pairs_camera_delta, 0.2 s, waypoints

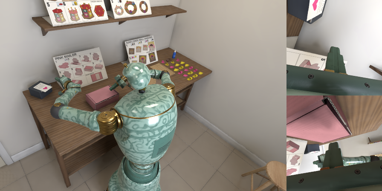R -257 -52 1403, -78 63 2, 48 61 -64, 0. L -665 -128 1352, -83 -37 41, -6 -68 -73, 0. Base. Camera 1819, 13 -76 -64

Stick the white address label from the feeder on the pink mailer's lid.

L: position x=-19 y=+33 z=-16 rotation rx=-6.3 ry=-7.0 rz=-4.7 | base forward=+0 left=+0 turn_left=+0.0
